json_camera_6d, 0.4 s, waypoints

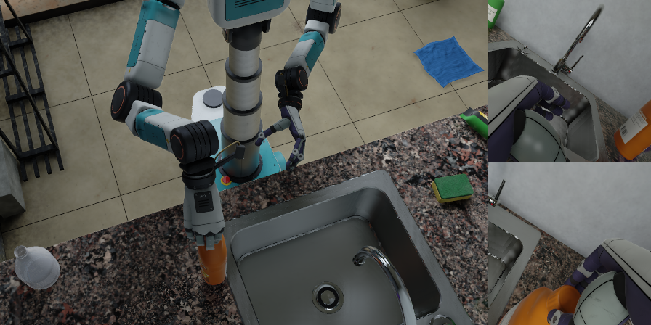R -65 143 1114, -2 48 87, 17 86 -47, 30, tips 18 24 122, 16 69 123, 3 69 123, -12 62 120, -28 64 108. L 80 -24 1387, -65 74 -13, -74 -60 31, 87, tips 15 4 122, 21 -98 121, 4 -99 123, -12 -100 120, -28 -98 100. Camera 2249, 2 -48 -88
{"right": {"position": [-0.065, 0.143, 1.114], "rotation": [0.985, -0.141, 0.104, 0.173, 0.863, -0.474], "gripper": 0.030, "thumb": [0.018, 0.024, 0.122], "index": [0.016, 0.069, 0.123], "middle": [0.003, 0.069, 0.123], "ring": [-0.012, 0.062, 0.120], "little": [-0.028, 0.064, 0.108]}, "left": {"position": [0.080, -0.024, 1.387], "rotation": [-0.151, -0.295, -0.944, -0.741, -0.599, 0.305], "gripper": 0.087, "thumb": [0.015, 0.004, 0.122], "index": [0.021, -0.098, 0.121], "middle": [0.004, -0.099, 0.123], "ring": [-0.012, -0.100, 0.120], "little": [-0.028, -0.098, 0.100]}}

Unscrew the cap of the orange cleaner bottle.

{"right": {"position": [-0.039, 0.084, 1.143], "rotation": [0.979, 0.189, -0.078, -0.204, 0.856, -0.475], "gripper": 0.015, "thumb": [0.020, 0.067, 0.099], "index": [0.019, 0.038, 0.113], "middle": [0.005, 0.054, 0.117], "ring": [-0.012, 0.062, 0.120], "little": [-0.028, 0.063, 0.108]}, "left": {"position": [0.075, -0.019, 1.387], "rotation": [-0.151, -0.295, -0.944, -0.741, -0.598, 0.305], "gripper": 0.088, "thumb": [0.015, 0.004, 0.122], "index": [0.021, -0.098, 0.121], "middle": [0.004, -0.100, 0.123], "ring": [-0.013, -0.101, 0.119], "little": [-0.028, -0.099, 0.100]}}
